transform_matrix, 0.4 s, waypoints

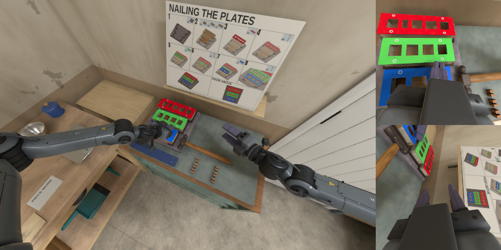R 526 -119 231, 70 67 -26, 19 18 97, 50. L 582 155 112, 64 -34 -69, -48 -88 0, 2. Base. Head 8 58. Camera 228 10 728, 53 7 -85, 14 -99 0
right matrix: -0.689 0.191 0.699 0.526 0.725 0.179 0.665 -0.119 0.002 0.965 -0.262 0.231; gripper: 0.050
left matrix: 0.605 -0.476 0.639 0.582 -0.329 -0.880 -0.344 0.155 0.726 -0.002 -0.688 0.112; gripper: 0.002
base: 0.000 0.000 0.000
head: 0.139 1.011

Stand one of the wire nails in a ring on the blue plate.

right matrix: -0.689 0.191 0.699 0.526 0.725 0.179 0.665 -0.119 0.002 0.965 -0.262 0.232
left matrix: 0.613 -0.480 0.628 0.581 -0.335 -0.877 -0.343 0.155 0.716 0.000 -0.698 0.109; gripper: 0.014
